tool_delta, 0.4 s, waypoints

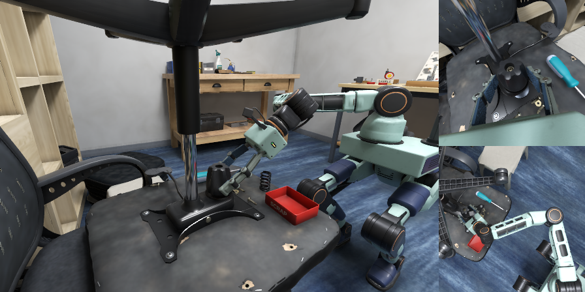R 9 264 490, -72 66 -20, -27 0 96, 77. Base. Camera 886, 0 33 94, 100 0 0

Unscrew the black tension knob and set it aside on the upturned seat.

R502498500466498530500 B500500500
